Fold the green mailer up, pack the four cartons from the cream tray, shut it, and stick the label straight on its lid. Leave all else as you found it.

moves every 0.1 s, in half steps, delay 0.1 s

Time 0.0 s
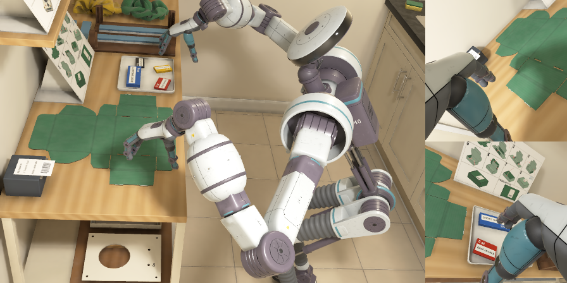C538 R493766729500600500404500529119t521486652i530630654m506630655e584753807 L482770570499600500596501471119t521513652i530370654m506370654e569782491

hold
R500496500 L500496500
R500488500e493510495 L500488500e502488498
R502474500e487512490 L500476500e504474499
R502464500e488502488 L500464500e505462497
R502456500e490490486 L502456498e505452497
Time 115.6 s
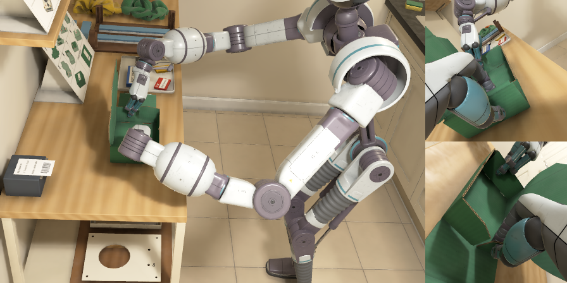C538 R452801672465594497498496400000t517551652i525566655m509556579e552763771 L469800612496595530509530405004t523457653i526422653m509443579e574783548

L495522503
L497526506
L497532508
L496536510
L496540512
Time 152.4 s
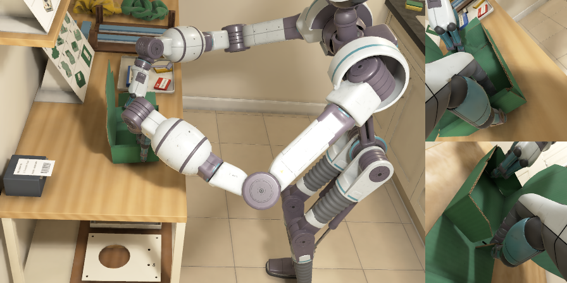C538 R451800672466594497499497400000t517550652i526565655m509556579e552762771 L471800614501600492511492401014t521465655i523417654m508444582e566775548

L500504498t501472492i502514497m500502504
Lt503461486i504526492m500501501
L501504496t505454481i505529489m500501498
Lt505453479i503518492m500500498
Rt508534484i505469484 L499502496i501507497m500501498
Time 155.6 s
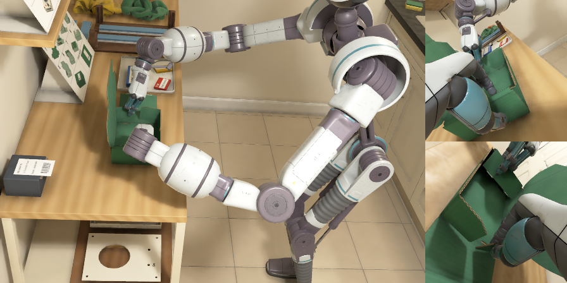C538 R452800672466594497499496400000t517550652i526565655m509556579e552762771 L471798611495595531512531406023t522469654i521405655m508445590e577784546

Li500507499
Li500507499m500500505
Li500506499
Li500506499m500500506
hold
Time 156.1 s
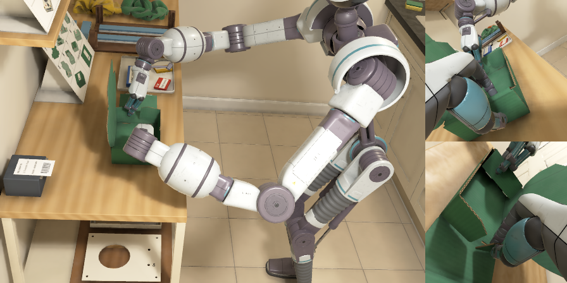C538 R452800672466594497499496400000t517550652i526565655m509556579e552762771 L471798611495595531512531406020t522468654i522410655m509446592e577784546

Lm500500505
Rt510535483
Lt500499500i500501500m500500503
L496516499t500496499i500499500m500500501
L492518499500504498500t500495499
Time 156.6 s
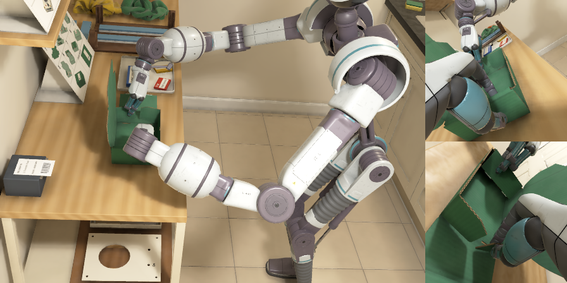C538 R452800672466594497499496400000t517550652i526565655m509556579e552762771 L471798611495595531512531406018t522467653i522411654m509446592e577784546

L492518499i500499500m500500501
L492520499i500499500
L496520499t499501500
Lt500494499i501509499m500500501
L496520497499500496500t501480494i503522495m500500498
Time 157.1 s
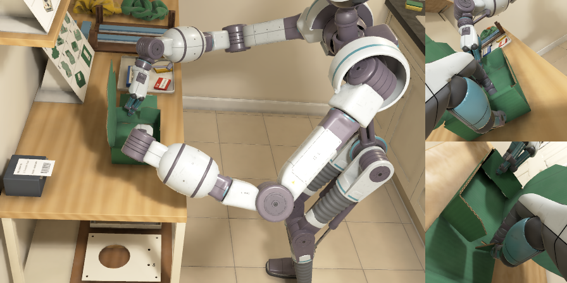C538 R452800673466594497499496400000t517550652i526565655m509556579e552762771 L471798611495595531510531406016t522464653i522411654m509445590e576783547

L497520495t501485496i502517497m500500497
L499518494t501484495i502512497m500500497
L501512496t501485496i501505499m500501497
Lt501485496i501506499
L498510498t501486496i501508498m500501498
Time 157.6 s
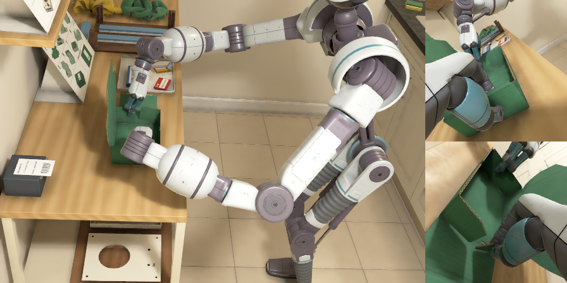C538 R452800672466594497499497400000t517550652i526565655m509556579e552762771 L470800610496595531511531405000t523454651i524424652m509445585e576783546

Lt501485495i501511497
Lt501484494i502513496m500500498
L500508500t501484494i502514496
Lt501482494i502515496
Lt501482493i502515495m500501499
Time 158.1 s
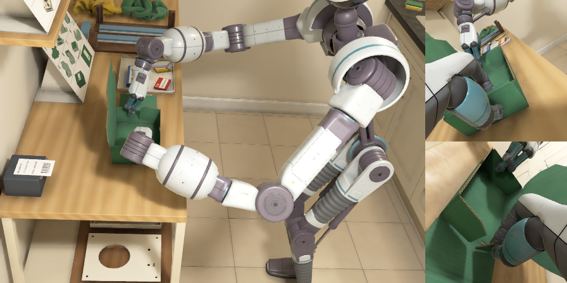C538 R452800672466594497499496400000t517550652i526565655m509556579e552762771 L470800609496595531511531406000t523452651i524425653m509444583e576783546

Lt502480493i503517494
Lt502479492i503518494m500500499
L500510502
L499516506t502478491i503520493m500500498
L498524510t502477491i504521492
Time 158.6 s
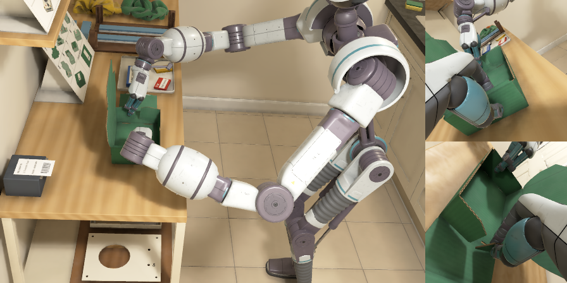C538 R452800672466594497499497400000t517550652i526565655m509556579e552762771 L470800609496595531511531406000t523450651i524426653m509444582e576783546

L498530512t502476490i504522492
L498536514i504523491m500500499
L499540516t502475489i504524490
L499544516
L499546518t503473488i505526489m500500499
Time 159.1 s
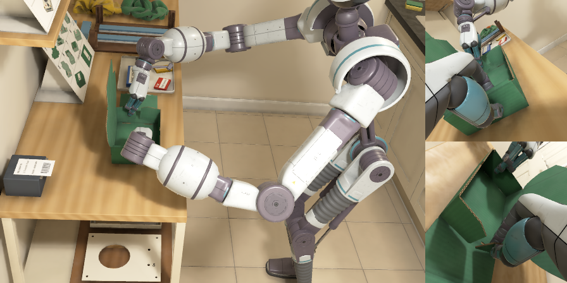C538 R452800672466594497499497400000t518550652i526565655m509556579e552762771 L470800609495595531511531406000t523450651i526427653m509444581e577783547

L499548518
L499548518
hold
hold
hold
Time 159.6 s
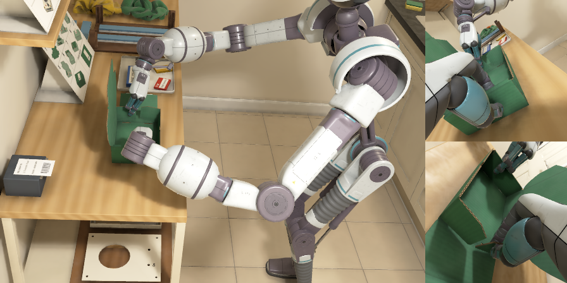C538 R452800672466594497499497400000t518550652i526565655m509556579e552762771 L470800610495595531511531406000t523449650i526426653m509443581e576784547

hold
Lt501479491i502522491m500501498
Lt500485495i501515495
Lt500491497i501509497
Lt500494499i501506499
Lt500495499i501505499
Lt499495499i500504499
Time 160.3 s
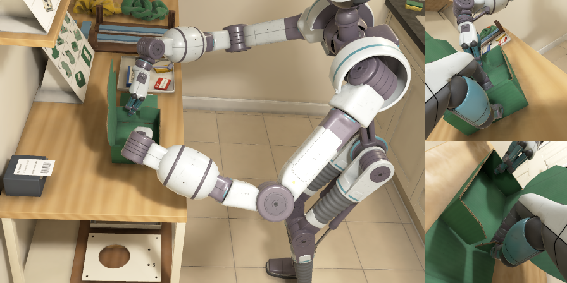C538 R452800672466594497499497400000t518550652i526565655m509556579e552762771 L470801611495595531510531406000t522452651i524427653m509442579e576784547

Lt500495499i500502499
Lt500497500i500501500
Li500499500
hold
Lt500497499i500498500m500502502
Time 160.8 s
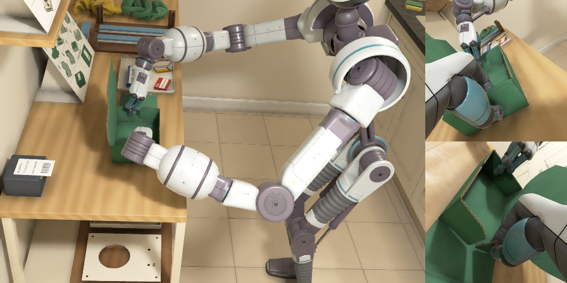C538 R452800673466594497499496400000t518550652i526565655m509556579e552762771 L470801611494595531510532406000t522455653i524426653m509442577e577784547

Rt508527488i504476489 L499540506t500498500i500498501m500501502
Rt503510497i501492497 L501530504t499502500i499496501m500500503
Rt500499500i501500500 L502518500t499509500i498492501m500502506
Ri501500500 L502506498t499514501i498490501m500505511
Ri500501500 L502496498t500513501m499503514
Rt501500500 L500490498m499501512
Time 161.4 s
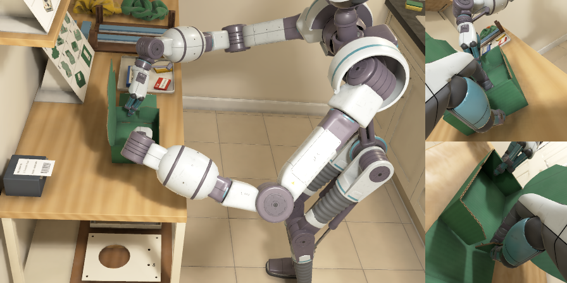C538 R451800672466594497499497400000t517547653i526567655m509556579e552762771 L470800610496595531511531406016t521467653i522415655m509447587e577784546

Rt500498500i499503500 L500486500t500503500m499499509
Rt502493500i499508499m500499504 L500490500m500499504
Rt503489500i498513499m500500507 Lm500499500
Rt503488501i498513500m500500507
Rt502488500i498511500m500501505
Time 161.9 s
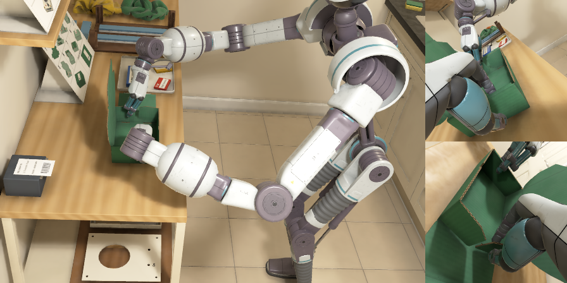C538 R451800672466594497499497400010t520537653i524579654m509555585e552762771 L470798610496595531511531405020t521470653i522414655m508445594e576783546

Rt501489500i498509500m500500503
Rt500489500i498510500m500500503
Rt500489500i498511500m500500503
R504504501t500488500i499511500
R506504499t501488500i500511500m500500502
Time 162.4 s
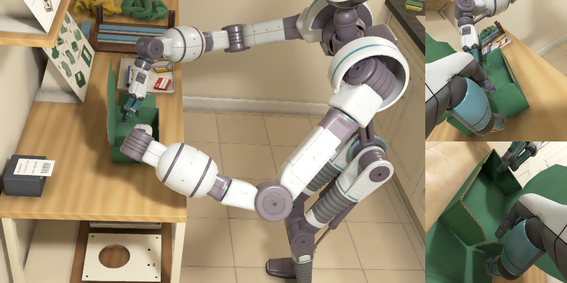C538 R452800672466594497499497400035t521520653i521595655m509556590e552762771 L470798610496595531511531405020t521470653i522414655m508445593e576783546

Rt500488500i500511500m500499503
Rt500489500i500511500
Rt500489500i500511500
Rt500490500i500510500
hold
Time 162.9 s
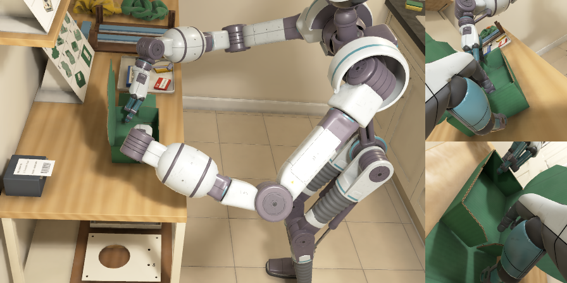C538 R452800672466594498499497400061t521503653i521613655m509555593e552762772 L470798610496595531511531405020t521470653i522414655m508445593e576783546

hold
R502462502500502498500t501500500i501500500e492480509 L499470504t500496500i500504500
R504426503499508496500t500501500i500499500e488466514 L501440508t500494500i501506500
R503420507495518491500 L498414512i501506500
R506458511493526483500 L500424514498498500500t500495500i501506500
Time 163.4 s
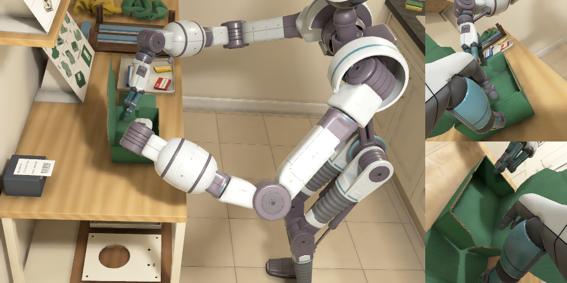C538 R453789673468595498493496400065t521500653i521615655m509555593e550757774 L470788612496595530511531405013t521465653i523419655m508445593e573780545

R504480515491532480500 L493452517494488497500t500495500i501506500
R500484514491534480500 L489482520489474494500t500495500i500506500
R500490512491534478500 L486502524485466492500t500495500i500506500
R502490512491532480500 L488502524485466493500t500495500i501506500
R502492512493532481500 L486502522485466493500t500495500i501506500
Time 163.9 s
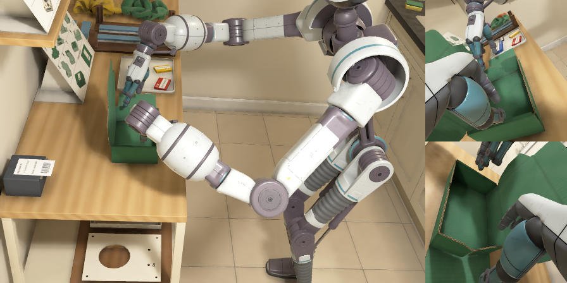C538 R454785676486599498464492407064t521500653i521615655m509555593e551757775 L468782616496598520532521407001t522458654i524428655m508445593e571778545

R504494513493532481500 L486504524485464493500t500495500i501506500
R502494512491532480500 L486504524485464493500t500495500i501506500
R502496514491534482500 L486506526483466495500t499495500i500504500
R502498514491534482500 L485510528483466495500t500498499
R502498514492534485500 L486520534485468495500t501490497i502511497m500500498
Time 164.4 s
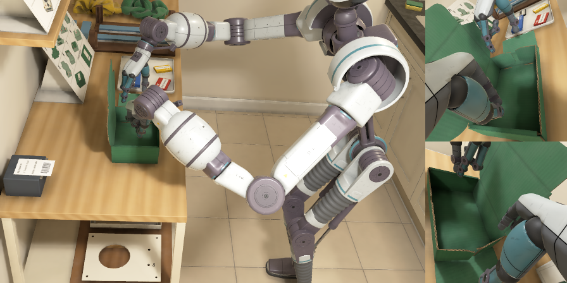C538 R455784679501600492437494422064t521500653i521615655m509555593e553757777 L464783622498600505559506420000t521452654i525434655m508445593e568777548

R502498514492534485500 L489550541488476496500t501490497i502510497m500501496
R502500514490534486500 L491580541492486497500t500494499i500503499
R502502512490536488500 L497604530t500497499i499499500m501500496
R502504512492536489500e516504515 L500602514i500498500
R504504511491536491500 L502578502t500498499m500500501
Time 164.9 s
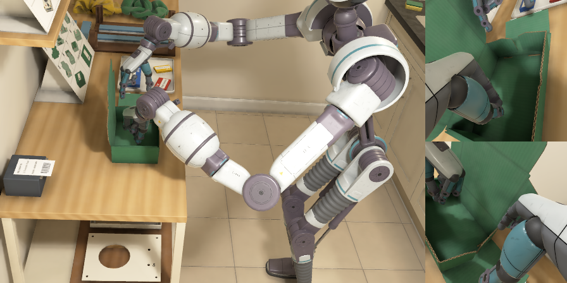C538 R456784682509598482416498445064t521500653i521615655m509555593e556759780 L463802630501600499569499427000t521452654i525436655m509445588e570783554

R504506511491536492500 L500546498t500497499m500500503
R504512511491538494500 L500528500t500496499
R502520511490538496500 L502536500t500491498i500504499
R498526510490538496500 L500538500t501486496i501509497m500500499
R497538508490536496500 Lt502486495i502510496m500500497
